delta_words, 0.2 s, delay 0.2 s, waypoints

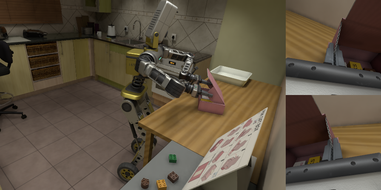R 479 486 1053, 95 13 -30, -30 1 -95, 2. L 545 488 1266, 95 14 -28, -28 -1 -96, 2. Base. Camera 611, 3 44 90, 100 -7 0

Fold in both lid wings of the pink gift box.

R left 1 tipaway 1 cw 1 tipleft 1 open 21 L left 1 down 2 away 1 tipaway 0 close 2 B500500500
